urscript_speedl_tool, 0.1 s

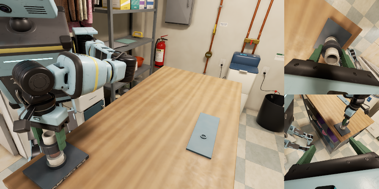R -561 218 364, 72 64 27, 56 -31 -76, 110. L -246 378 360, -1 100 0, -98 -1 20, 57. Base. Camera 1328, 2 49 87, 100 -5 0

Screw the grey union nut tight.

speedl(in_tool([0.000, 0.000, 0.000, 0.00, 0.00, 0.00]), a=5) # right
rq_move(0) # right
speedl(in_tool([-0.001, 0.000, 0.003, -0.01, -0.02, 1.91]), a=5) # left
rq_move(146) # left
set_base([0.000, 0.000, 0.00])
